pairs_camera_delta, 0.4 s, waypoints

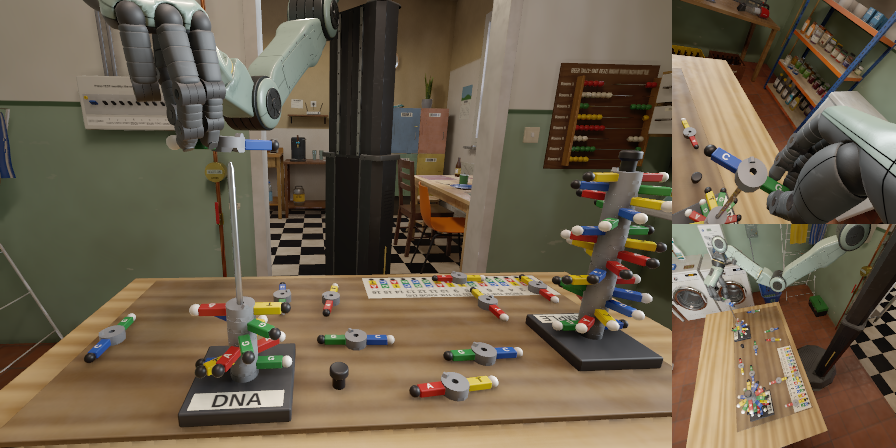R -148 -96 346, 7 94 33, 64 21 -74, 10, tips 20 41 148, 31 70 150, 8 70 150, -14 51 70. Base. Camera 342, 1 -96 -26

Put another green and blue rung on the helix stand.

position x=+0 y=+19 z=+5 grip=-10 thumb thumb_x=+1 thumb_y=+6 thumb_z=-1 index index_x=-1 index_y=-4 index_z=-2 middle middle_x=+0 middle_y=-3 middle_z=-1 ring ring_x=+0 ring_y=+1 ring_z=-2 | base forward=+0 left=+0 turn_left=+0.0
